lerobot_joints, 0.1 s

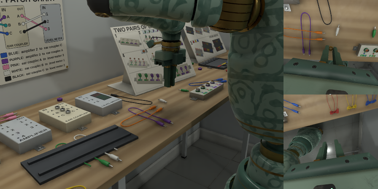R joints 129 101 -108 134 138 -125 64, 308 -414 193, 1 1 -100, 26 -97 -1, 25. L joints 109 49 -115 137 107 -88 118, 340 190 94, 0 1 -100, 7 -100 -1, 14. Torso joints 286. Base. Camera -366 832 405, 76 -55 -35, -59 -81 0
{"right_j1.pos": 129.0, "right_j2.pos": 100.5, "right_j3.pos": -108.2, "right_j4.pos": 134.0, "right_j5.pos": 138.3, "right_j6.pos": -125.5, "right_j7.pos": 64.0, "right_grip.pos": 22, "left_j1.pos": 108.6, "left_j2.pos": 49.4, "left_j3.pos": -114.8, "left_j4.pos": 137.2, "left_j5.pos": 106.9, "left_j6.pos": -88.4, "left_j7.pos": 117.6, "left_grip.pos": 12, "t1.pos": 286.4, "forward.pos": 0.0, "left.pos": 0.0, "turn_left.pos": 0.0}

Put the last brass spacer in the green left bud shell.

{"right_j1.pos": 129.0, "right_j2.pos": 100.6, "right_j3.pos": -108.2, "right_j4.pos": 134.0, "right_j5.pos": 138.3, "right_j6.pos": -125.4, "right_j7.pos": 63.8, "right_grip.pos": 22, "left_j1.pos": 107.7, "left_j2.pos": 37.5, "left_j3.pos": -112.7, "left_j4.pos": 133.1, "left_j5.pos": 107.9, "left_j6.pos": -86.7, "left_j7.pos": 123.6, "left_grip.pos": 11, "t1.pos": 286.4, "forward.pos": 0.0, "left.pos": 0.1, "turn_left.pos": 0.0}
